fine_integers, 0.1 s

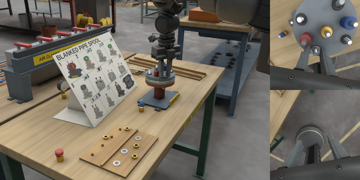R 426 -329 318, 0 0 -100, -27 -96 0, 57. L 540 118 144, 0 0 -100, -18 -98 0, 24. Base. Camera -201 807 541, 73 -53 -42, -59 -81 0
42580,-32888,31772,-31127,4233,-33,5739,54000,11772,14361,31260,-2830,21,2412,0,0,0

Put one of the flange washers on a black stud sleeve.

42586,-32867,31783,-31132,4234,-33,5739,54011,11759,14348,31256,-2854,32,3661,5,0,2
